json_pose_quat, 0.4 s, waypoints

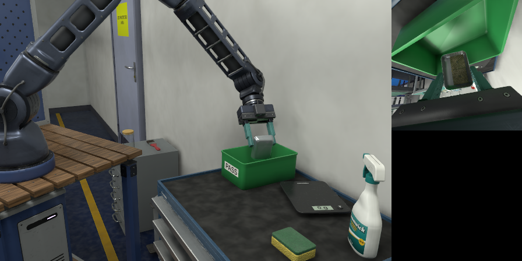R 731 388 128, 48 -43 -77, 67 74 0, 62. Camera 1166 -554 473, -57 77 -29, 81 59 0
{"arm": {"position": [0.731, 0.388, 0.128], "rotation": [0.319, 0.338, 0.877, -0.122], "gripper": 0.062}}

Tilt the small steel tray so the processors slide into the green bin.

{"arm": {"position": [0.718, 0.400, 0.121], "rotation": [0.456, 0.312, 0.814, -0.178], "gripper": 0.052}}
